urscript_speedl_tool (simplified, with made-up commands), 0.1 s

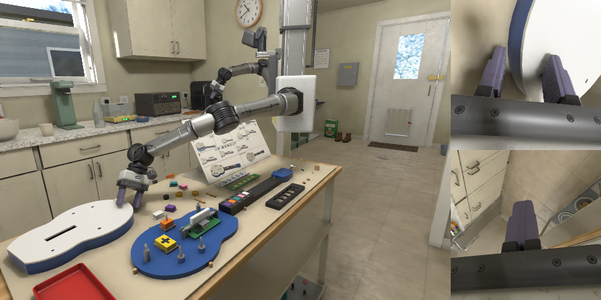R -94 104 1756, -52 85 4, 85 53 -8, 0. L -343 390 759, -16 79 -59, -73 -50 -47, 45. Base. Camera 436, -1 27 96, 100 3 0

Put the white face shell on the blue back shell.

right: speedl(in_tool([0.000, 0.000, 0.000, 0.00, 0.00, 0.00]), a=5)
right: rq_move(255)
left: speedl(in_tool([-0.022, -0.037, -0.032, 0.00, 0.00, 0.00]), a=5)
left: rq_move(139)
set_base([0.000, 0.000, 0.00])
